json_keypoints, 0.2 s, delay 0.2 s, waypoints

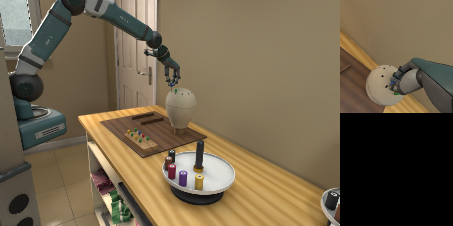R 610 -302 1088, -1 0 -100, 87 -50 0, 3, tips 15 38 125, 24 56 125, 6 56 126. Camera -417 -800 1308, 85 42 -32, 45 -89 3
{"arm": {"points": [611.2, -301.7, 1208.0, 600.6, -296.2, 1088.1, 620.4, -307.6, 1088.0], "thumb": [15.3, 37.9, 124.7], "index": [23.7, 56.1, 125.1], "middle": [6.1, 55.6, 125.6]}}

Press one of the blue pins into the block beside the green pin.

{"arm": {"points": [610.8, -302.2, 1202.3, 601.7, -297.1, 1082.3, 619.1, -307.0, 1082.2], "thumb": [15.8, 49.2, 121.0], "index": [23.1, 51.4, 123.7], "middle": [5.8, 49.6, 123.0]}}
